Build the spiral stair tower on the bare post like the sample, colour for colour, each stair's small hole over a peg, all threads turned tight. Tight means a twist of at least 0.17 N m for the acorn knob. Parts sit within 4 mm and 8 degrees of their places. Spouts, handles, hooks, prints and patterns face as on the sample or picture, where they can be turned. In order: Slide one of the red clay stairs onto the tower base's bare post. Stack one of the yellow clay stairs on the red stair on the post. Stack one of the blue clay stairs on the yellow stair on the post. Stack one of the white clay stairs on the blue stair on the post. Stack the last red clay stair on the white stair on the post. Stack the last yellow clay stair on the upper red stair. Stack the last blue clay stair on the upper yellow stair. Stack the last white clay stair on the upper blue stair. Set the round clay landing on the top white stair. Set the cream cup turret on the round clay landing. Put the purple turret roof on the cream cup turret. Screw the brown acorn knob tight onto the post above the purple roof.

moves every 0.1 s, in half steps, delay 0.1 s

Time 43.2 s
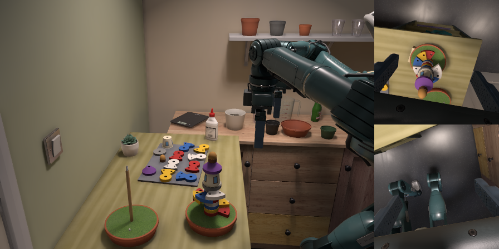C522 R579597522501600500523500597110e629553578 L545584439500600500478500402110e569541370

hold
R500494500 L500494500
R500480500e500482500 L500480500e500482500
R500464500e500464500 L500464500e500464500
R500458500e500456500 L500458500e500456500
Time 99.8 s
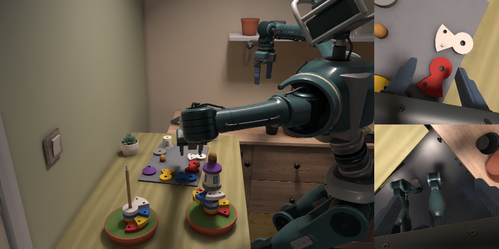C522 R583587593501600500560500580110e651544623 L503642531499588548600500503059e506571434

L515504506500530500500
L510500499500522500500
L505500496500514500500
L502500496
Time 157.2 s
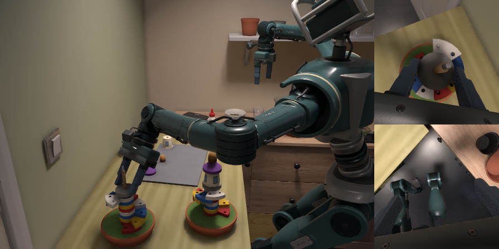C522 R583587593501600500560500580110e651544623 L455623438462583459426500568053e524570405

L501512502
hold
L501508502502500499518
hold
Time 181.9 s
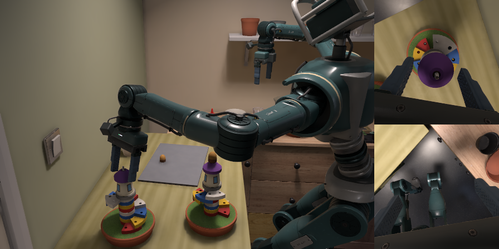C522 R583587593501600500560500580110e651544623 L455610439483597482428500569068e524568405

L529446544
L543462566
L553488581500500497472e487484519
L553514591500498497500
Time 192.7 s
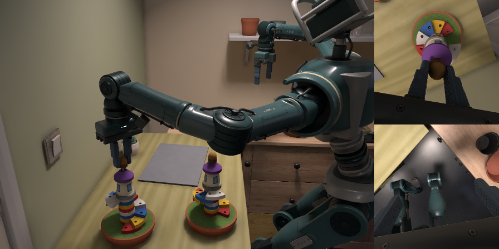C522 R583587593501600500560500580110e651543624 L455604439500600500425500434023e521566408

L500508500
L500506500
hold
hold
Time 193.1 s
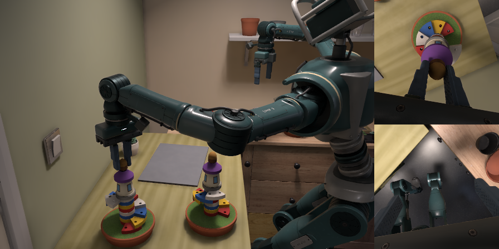C522 R583587593501600500560500580110e651543623 L455605439500600500425500434023e521566408

L502504499500506500500
L502504499500512500500
L502504499500516500500
L500504500500518500500
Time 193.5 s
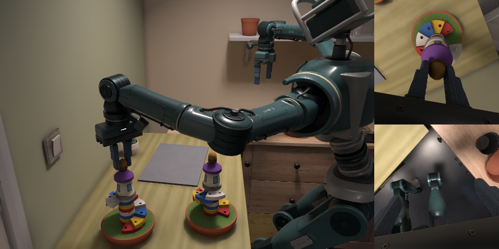C522 R583587593501600500560500580110e651543624 L455605439500600500422500438023e521566408

L500504500500520500500
L500504500500524500500
L500504500500526500500
L500504500500528500500
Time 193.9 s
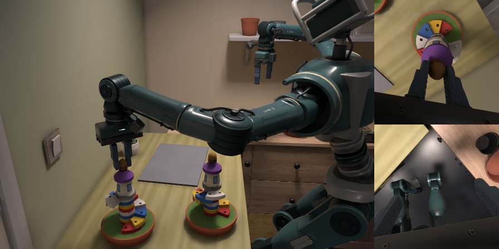C522 R583587593501600500560500580110e651543624 L455605440500600500413500451023e521566408

L500504500500532500500
L500504500500534500500
L500504500500536500500
L500504500501540502500
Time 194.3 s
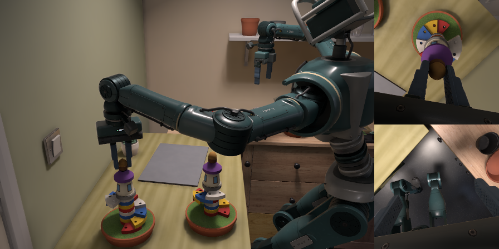C522 R583587593501600500560500580110e651543624 L455605440500600500403500475023e521566408

L500504500501550502500
L500504500501564502500
L500504500500584503500
L500504500500600503500
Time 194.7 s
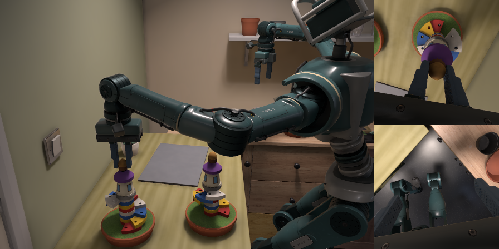C522 R583587593501600500560500580110e651543624 L455605440501600500401501512023e521566408

L500504500501606502500
Re500502500 L500504500501606502500e505494496
L498504501501608502500
L498504501501608502500
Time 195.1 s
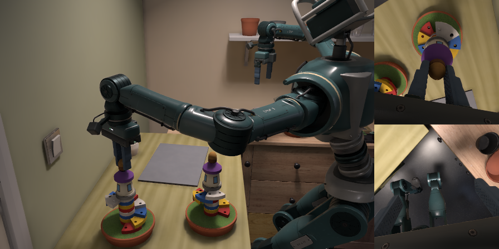C522 R583587593501600500560500580110e651544623 L456605439501600500436501577023e521566408

L498504501501608502500
L498504501501608502500
L500504503501608502500
L500504503501608502500
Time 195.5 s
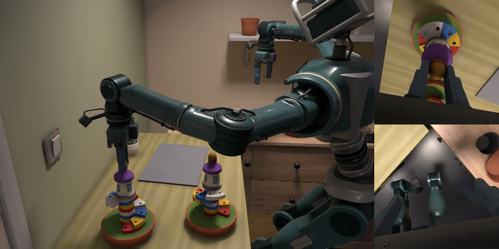C522 R583587593501600500560500580110e651544623 L456605439500600499509501600023e521566408

L500504503501606502500
L500504503501606502500
L500504503503608500500
L500504503500608500500
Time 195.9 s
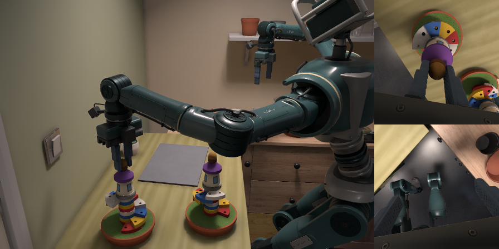C522 R583587593501600500560500580110e651544623 L456605439500600499576500565023e521566408

L500504503500608500500
L500504503500608500500
L501504502500608500500e503496500
L501504502500608500500
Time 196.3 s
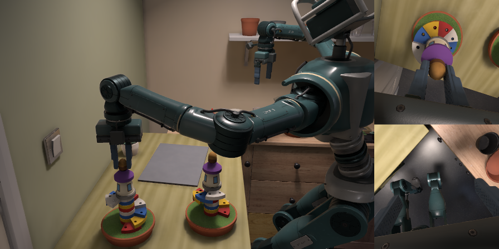C522 R583587593501600500560500580110e651544623 L455605439500600500600500494023e521566408

L501504502500608500500
L501504502500608500500
L503502500500608500500
L503502500500606500500
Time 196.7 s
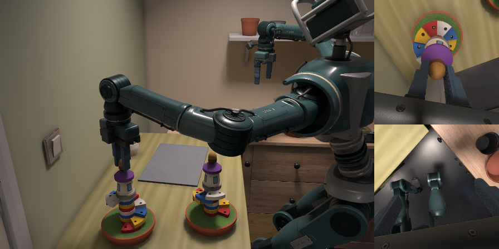C522 R583587593501600500560500580110e651544623 L455605439500600500566500425023e521566408

L502502499500608500500
L502502499500604500500
L502502499500590500500
L503502497500570500500
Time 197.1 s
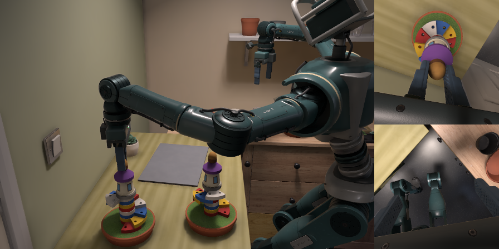C522 R583587593501600500560500580110e651544623 L455605440500600500497500400023e521566408

L503502497500540500500
hold
hold
L502502496500500500514
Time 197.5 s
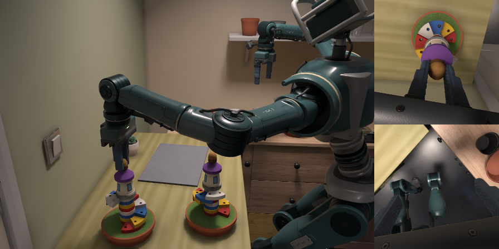C522 R583587593501600500560500580110e651544623 L455605440500600500473500404023e521566408

hold
hold
hold
L500500500500496500500
